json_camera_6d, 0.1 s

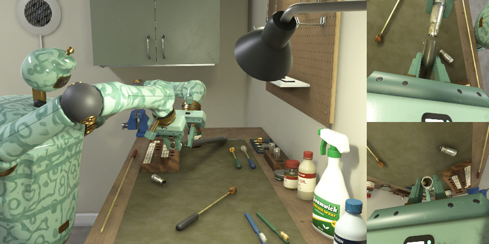R -31 78 1277, 19 72 67, -94 -6 33, 23. L 4 77 1376, -17 92 -35, -94 -4 35, 28. Base. Camera 1397, -1 -98 -20
{"right": {"position": [-0.031, 0.078, 1.277], "rotation": [-0.276, 0.692, -0.667, -0.942, -0.057, 0.332], "gripper": 0.023}, "left": {"position": [0.004, 0.077, 1.376], "rotation": [-0.308, -0.387, -0.869, -0.935, -0.045, 0.351], "gripper": 0.028}, "base": [0.000, 0.000, 0.000]}

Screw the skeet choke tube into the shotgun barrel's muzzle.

{"right": {"position": [-0.029, 0.078, 1.285], "rotation": [-0.267, 0.699, -0.663, -0.944, -0.053, 0.325], "gripper": 0.001}, "left": {"position": [0.004, 0.075, 1.376], "rotation": [-0.323, -0.388, -0.863, -0.929, -0.043, 0.367], "gripper": 0.000}, "base": [0.000, 0.000, 0.000]}
